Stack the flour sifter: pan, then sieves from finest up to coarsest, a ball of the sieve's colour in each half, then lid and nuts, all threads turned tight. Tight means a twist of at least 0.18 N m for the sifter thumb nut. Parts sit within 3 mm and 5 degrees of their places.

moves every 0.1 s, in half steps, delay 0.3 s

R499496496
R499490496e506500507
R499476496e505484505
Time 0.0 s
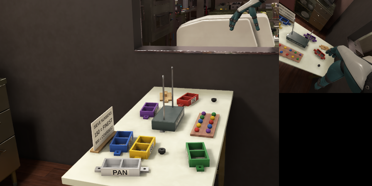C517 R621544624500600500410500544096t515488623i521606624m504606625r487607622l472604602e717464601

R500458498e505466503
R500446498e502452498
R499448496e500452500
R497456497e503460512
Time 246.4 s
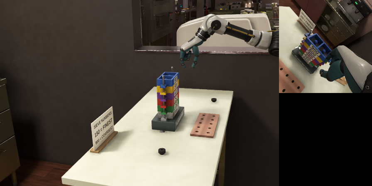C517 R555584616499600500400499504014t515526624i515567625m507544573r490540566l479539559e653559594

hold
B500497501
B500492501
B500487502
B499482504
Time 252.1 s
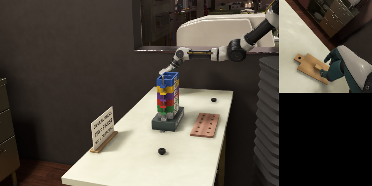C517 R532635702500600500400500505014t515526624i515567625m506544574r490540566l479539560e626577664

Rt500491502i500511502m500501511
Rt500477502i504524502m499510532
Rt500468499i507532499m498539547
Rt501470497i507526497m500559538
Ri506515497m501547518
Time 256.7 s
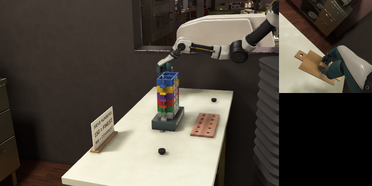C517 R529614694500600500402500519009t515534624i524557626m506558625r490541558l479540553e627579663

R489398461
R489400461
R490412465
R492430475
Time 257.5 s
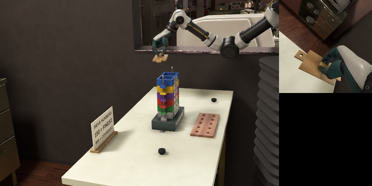C517 R524578680500600500402500520009t515534624i524557626m506558625r490543555l478542550e614571658

hold
hold
R502496498
hold
R502496498
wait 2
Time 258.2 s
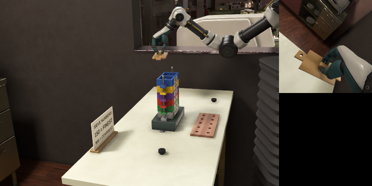C517 R524577680500600500402500520009t515534624i524557626m506558625r490543555l478542550e613571658

Rt505530487 B500502499
B501510498
B501520496
B502531494
B503540492
B504549490
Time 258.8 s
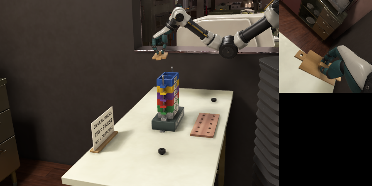C517 R525578679500600500402500521009t515534624i524557626m506558625r490543555l478542550e614571654

B504555488
B505561487
R502496500 B505564487
B505566486
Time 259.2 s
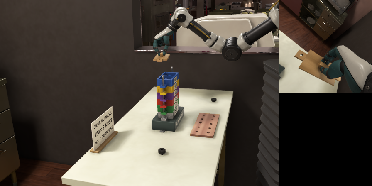C517 R527577660500600500403500524009t516534624i524557626m506558625r490543555l478542550e614571635

B505566486
B505565486
B505562487
B505556488
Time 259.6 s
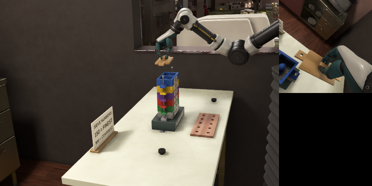C517 R528577640500600500404500527009t516534624i524557626m506558625r490543555l478542550e615571609

B504551489
B503543491
B502534493
B502524495
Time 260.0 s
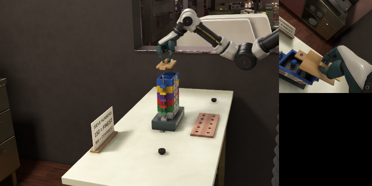C517 R529577619500600500405500531009t516534624i524557626m506558625r490543555l478542550e615571586

B501514497
hold
hold
hold
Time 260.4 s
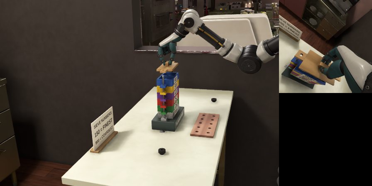C517 R529577608500600500406500533009t516534624i524557626m506558625r490543555l478542550e615571575

hold
hold
R500494492
R501498496
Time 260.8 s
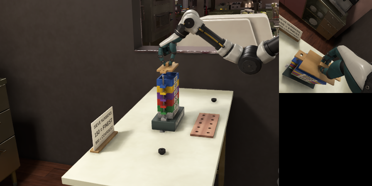C517 R529578609500600500406500533009t516534624i524557626m506558625r490543555l478542550e615571575

R503504497500502502500
R503508495501504504500
R503508495
R501508494503502503500
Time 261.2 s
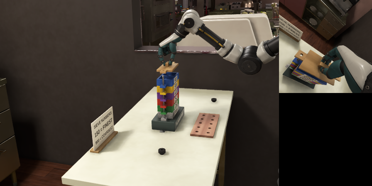C517 R529578608500600500406500533009t516534624i524557626m506558625r490543555l478542550e615572575

R501508494
R501508496
R502508498
R502496498
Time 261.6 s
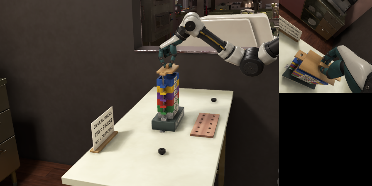C517 R529580608498600501406497535009t516534624i524557626m506558625r490543555l478542550e617574574

hold
hold
R502496498
hold
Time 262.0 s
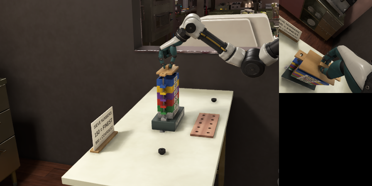C517 R529581608497600502406497535009t516534624i524557626m506558625r490543555l478542550e617574574

hold
R504496499
R504500499
R504502499498500502500
R502496498500500500500
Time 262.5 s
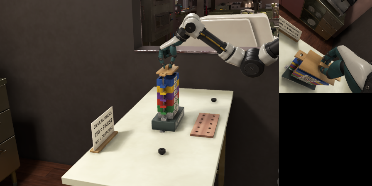C517 R529581608498600501406497535009t516534624i524557626m506558625r490543555l478542550e617574574

hold
hold
hold
R503496497
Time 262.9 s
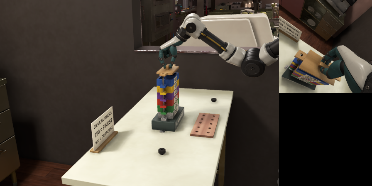C517 R529581608497600501406497535009t516534624i524557626m506558625r490543555l478542550e617574574

hold
hold
R502498500498500502500
R502500502
R502504502
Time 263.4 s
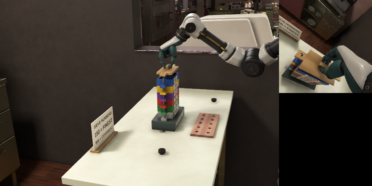C517 R529581608498600501406497535009t516534624i524557626m506558625r490543555l478542550e617574574

R502506500t505530487i496483493
R502506498
R502506498
R502508498
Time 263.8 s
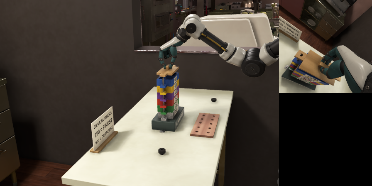C517 R529582608497600501406497535009t516534624i524557626m506558625r490543555l478542550e618574575

R503508497
R503508497
R502508498
R502506498
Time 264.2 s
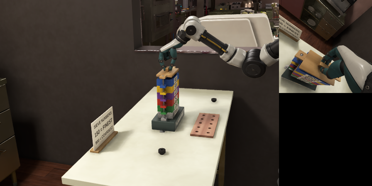C517 R529584608497600501406497535009t516534624i524558626m506558625r490543555l478542550e619575575

hold
hold
R502498498t504524490i497486494m499488494
Rt501510497i499495498m500495498
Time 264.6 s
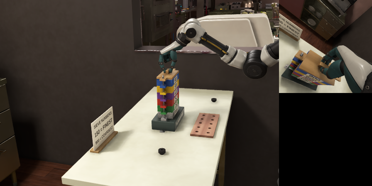C517 R529586608497600501406497535009t516534624i524558626m506558625r490543555l478542550e620576574

Rt500499500i500501500m500501500
Rt500497500i500503500m500503500
Rt500496500i500505500m500505500
Rt500490500i500513500m500512500r500499502l500499501
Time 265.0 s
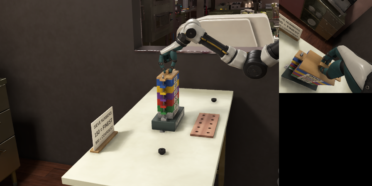C517 R529586608497600501406497535010t516533624i524558626m506558625r490543555l478542550e620576574

Ri500510500m500509500r500498506l501498505
Rt500495500r500498504l500498504
Ri500501500r500499507l501498506
hold
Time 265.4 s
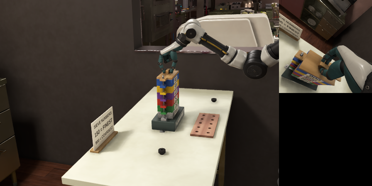C517 R529587608497600501406497535026t515526624i524567626m507567625r490542557l478541551e620576574

R502494498r500500504l501500504
R502480498r500500502l500500502
R504462499
R516454509r500499501
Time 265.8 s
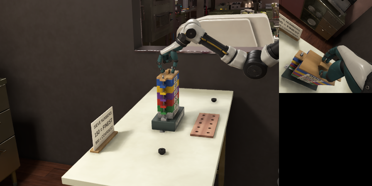C517 R529587608497600501406497535032t515523624i524570626m506570625r490541564l479539558e620576574

R533456521
R560470542500506500500r500500501
R579484560500516500500
R587506569500524498500
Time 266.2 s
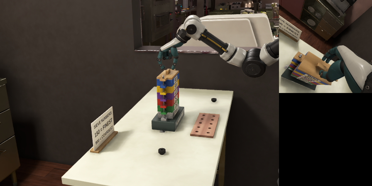C517 R531580610496600501406496535032t515523624i524570626m506570625r490540566l478539559e621573578

R583526570498528498500
R578546567498532500500
R572558566500534500500
R567566563500536498500
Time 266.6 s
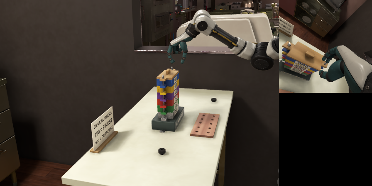C517 R546579622497600501411497546032t515523624i524570626m506570625r490540566l478539559e641568594

R565570563498538498500
R563572562498538500500
R563574562500538500500
R562574560500538498500
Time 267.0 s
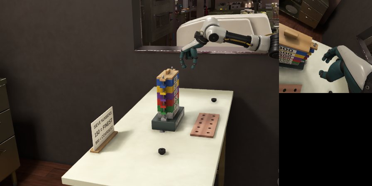C517 R560592636498600501425498566032t515523624i524570626m506570625r490540566l478539559e659560602

R564574560500538498500
R564574560500536498500
R565576562500534498500
R565572562500532500500
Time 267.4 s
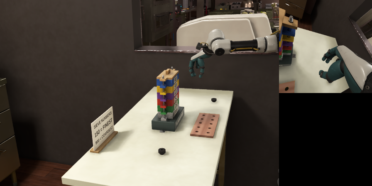C517 R573608649498600500445499583032t515523624i524570626m506570625r490540566l478539559e665559602

R567572561502532500500
R566570559502528500500
R563566556500524498500
R551554544500516498500
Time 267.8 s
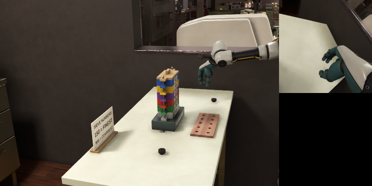C517 R586623662499600499466500594032t515523624i524570626m506570625r490540566l478539559e666565598

R535542529500510500500
R517520513
R507504503
hold
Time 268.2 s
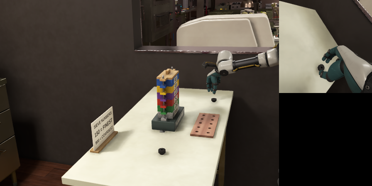C517 R597636673500600499480501598032t515523624i524570626m506570625r490540566l478539559e662570595

R502496498
hold
Ri500501500m500499500
Rt499493501i498509501m499491495
Rt499481502i496522502m499479480
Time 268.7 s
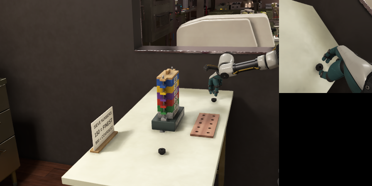C517 R599638674499600499481501598032t515523624i524570626m506570625r490540566l478539559e662571594

Rt500470500i493529499m499477463
Rt501472497i493525496m500485461
Ri497514496m500494472
Rt500492498i497506498m501497489
Rm501499494
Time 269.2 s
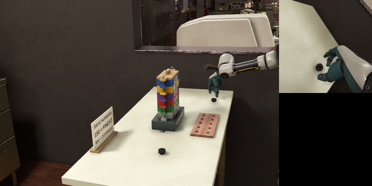C517 R599638674499600499481501598056t515500626i519596627m505547597r490540566l478539559e662571594

Rm501500496
hold
R502500498t500515502i500490502
R502508500502500500500t500517502i500489502
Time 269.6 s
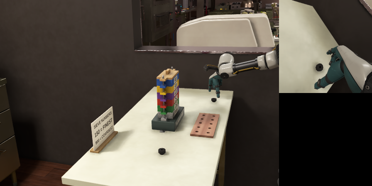C517 R599638674499600499481501598071t515488623i515605624m506543577r490540566l478539559e662571594

R502516500t500514501i500487501
R500520498t500509500i500489500
R500520498t500509499i500490499
R502522498t500511500i500490500
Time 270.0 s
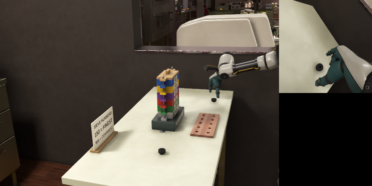C517 R599640674499600500481500598053t515502625i515595626m506544574r490540566l478539559e660572593

R502520498t500511500i500489500
R502518498t500502500i500496500
R499514496t501511498i501488498m500500498r500500498l501500499
Rt500502500i500496500m499500500r500500499l501500500
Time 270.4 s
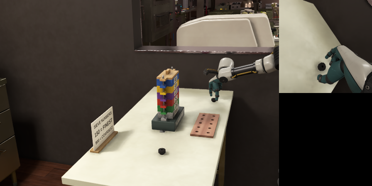C517 R599645675500600500481500598035t515513625i515582625m506544574r490540566l478539559e656575591

Rt500502500
Rt500508499i500491499m500500499
Rt499500500i500501500m500500501r500500501l500500501
Rt500503500i500497500
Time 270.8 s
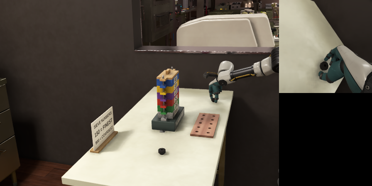C517 R599648675499600500481500598023t515520624i515573625m506544574r490540565l479539559e654576590

R502496498t500502501i500498501m500500501
Ri499496500
Rt500504500i500495500
R501496496t500505500i500495500
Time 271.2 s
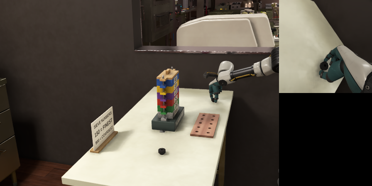C517 R599648675499600500481500598020t515523624i515571625m506543574r490540566l479539560e654576590

Rt500502500i500497500
Rt500505499i500495499r500500499l500500499
Rt500511497i501490497m500500497r500500497l500500498
R502494498t501515496i502486496l501500497
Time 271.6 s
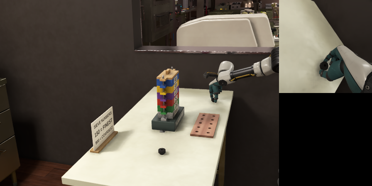C517 R599648675499600500481500598014t515526625i515567626m506543574r490540566l479539560e654576590

R499482496m500500497r500500497
R497468495500496498500t501516496i502485496m500500497r500500497l501501497
R483448487500488498500m500500497r500500497
R468430476500478500500m500500497r500500497l500500498
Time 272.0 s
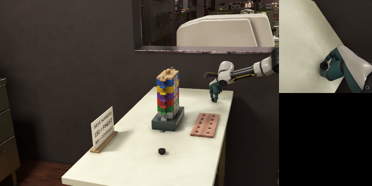C517 R599648674499600500481500598012t515528624i515566625m506543572r490540564l479539557e655575590

R456418467500470500500t501515496m500500497r500500497l500500498
R451414464500464500500
R451416466500462500500m500500497r500501497l500501498
R454420469500460500500
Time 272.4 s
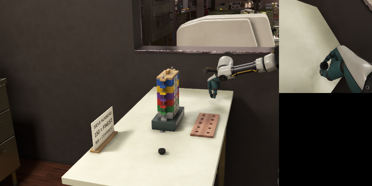C517 R595638672500600500471500596012t515528624i515566626m506544568r490540560l479540555e662570595

R459424470500460500500m500500497l500501498
R461426470498460500500m500501498r499501499
R463426471498460500500
R463428473500460500500
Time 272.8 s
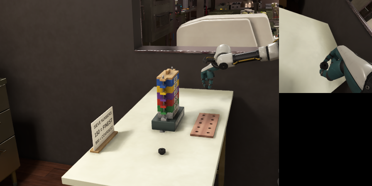C517 R585622665500600501447500585012t515528624i515566626m506544565r491541557l479540552e667559602

R463432473500460500500m500501499r500501499l500501500
R465434471498462500500
R463434471498462500500
R463434469500460500500
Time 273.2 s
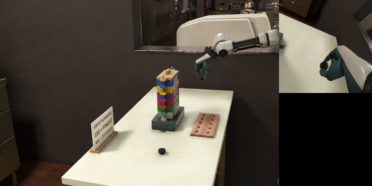C517 R577608660500600501425500567012t515528624i515566626m506545563r490542557l478541551e667546607

R462436467500460500500
R460440468500462500500
R457442464500462500500
R453444461500460500500
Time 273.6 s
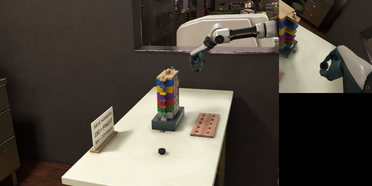C517 R570596655500600500410500544013t515528624i515566626m506545562r490542556l478542551e663542608

R450446458500460500500
R445452453500460500500
R437460446500460500500
R432468441500460500500
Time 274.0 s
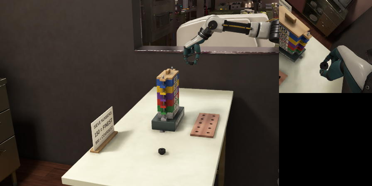C517 R561585648500600500402500518013t515528624i515566626m506545562r490542556l478542551e651550605

R427480436500462500500
R424492433500464500500
R439506444500472502500
R461514462502482502500
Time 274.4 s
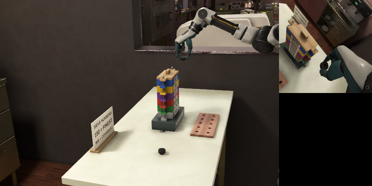C517 R548578638500600500400500490013t515528624i515566626m506545562r490542556l478542551e630555597

R484510481
R496502493500498500500
hold
hold
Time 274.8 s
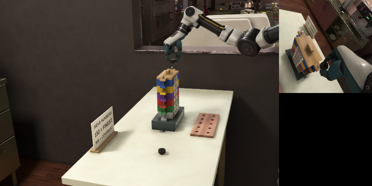C517 R536580628500600500404500473013t515528624i515566626m506545562r490542556l478542551e618556590

hold
R503498495
R503502497
R505506497
